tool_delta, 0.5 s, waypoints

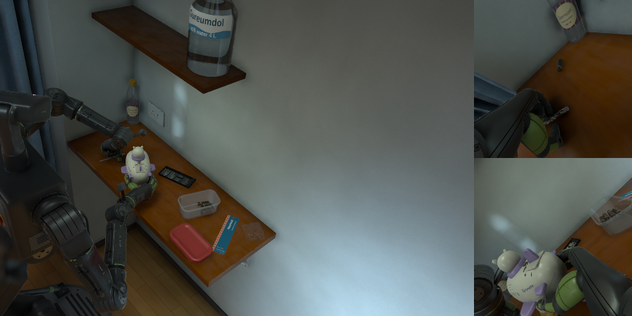R -226 1191 1293, -30 11 95, 96 3 29, 73, tips 16 3 125, 21 92 126, 5 90 125, -12 85 121, -28 104 102. L -365 1274 1488, -1 100 -1, 63 0 -78, 11, tips 17 -29 106, 18 -65 108, 6 -44 75, -10 -40 66, -21 -39 60. Base. Camera 1271, 9 62 78, 99 -14 0

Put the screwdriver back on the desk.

R500500500500500500485t504554487i498463496m501480497r500500500l500501499 L500500502500500500499t500500501i500501500m500500500r500500500l500500500 B500500500
